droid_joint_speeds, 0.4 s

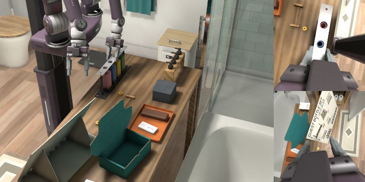R joints 28 -3 20 136 -84 22 123, 311 -399 1191, 17 -52 -84, -95 -30 0, 69. L joints -9 -20 98 94 81 26 -161, 255 72 984, 0 -45 -89, -100 0 0, 41. Torso joints 876. Base. Camera 1095 -1588 2145, -30 74 -60, 93 38 0

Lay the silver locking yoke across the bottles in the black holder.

[0.00, 0.00, 0.00, 0.00, 0.00, 0.00, 0.00, 0.27, -0.01, 0.00, 0.03, -0.02, 0.01, 0.00, 0.00, 0.72, 0.000, 0.000, 0.000, 0.000]
